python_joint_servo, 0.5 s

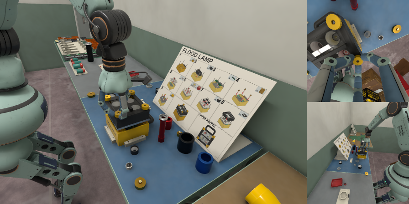R joints 55 25 103 11 47 86, 269 -398 138, 1 0 -100, -85 -53 -1, 19, tips 0 -18 146, 17 7 146, -14 9 146. Torso joints 255. Base. Camera 124 -820 459, 46 71 -53, 85 -52 5
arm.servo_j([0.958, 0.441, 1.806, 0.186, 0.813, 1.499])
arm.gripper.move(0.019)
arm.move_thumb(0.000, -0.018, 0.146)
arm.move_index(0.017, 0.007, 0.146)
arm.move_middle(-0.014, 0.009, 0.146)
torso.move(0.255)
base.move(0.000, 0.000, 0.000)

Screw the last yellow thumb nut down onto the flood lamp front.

arm.servo_j([0.946, 0.399, 1.793, 0.175, 0.866, 1.470])
arm.gripper.move(0.035)
arm.move_thumb(0.000, -0.025, 0.146)
arm.move_index(0.022, 0.013, 0.146)
arm.move_middle(-0.023, 0.013, 0.146)
